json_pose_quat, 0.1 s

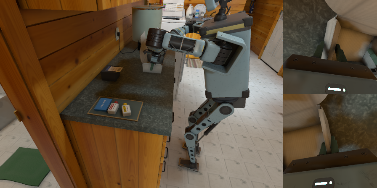R 524 -190 25, 52 11 -85, 20 -98 0, 9. L 478 20 42, 24 -14 -96, 21 -96 20, 37. Base. Camera 96 1127 564, 32 -76 -56, -92 -40 1
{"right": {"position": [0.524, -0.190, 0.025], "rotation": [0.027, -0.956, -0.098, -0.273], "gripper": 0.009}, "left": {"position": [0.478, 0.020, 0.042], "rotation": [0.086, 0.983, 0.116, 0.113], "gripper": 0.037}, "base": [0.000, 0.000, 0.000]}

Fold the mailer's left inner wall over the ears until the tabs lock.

{"right": {"position": [0.525, -0.190, 0.019], "rotation": [0.030, -0.954, -0.095, -0.281], "gripper": 0.006}, "left": {"position": [0.480, 0.021, 0.028], "rotation": [0.009, 0.988, 0.109, 0.105], "gripper": 0.030}}
